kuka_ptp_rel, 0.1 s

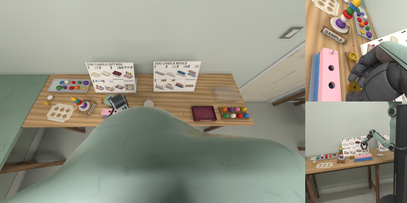R joints -21 -4 126 9 -86 -22, 466 198 978, 6 -7 -100, 72 69 0, 19, tips 19 37 149, 31 74 150, 8 75 150, -14 52 67. Torso joints 755. Base. Camera 90 -14 1714, 43 -10 -90, -23 -97 0

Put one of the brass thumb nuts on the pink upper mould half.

PTP_REL {A1 0.29, A2 0.99, A3 -1.06, A4 2.38, A5 -0.63, A6 -3.82}
GRIP(4.2)
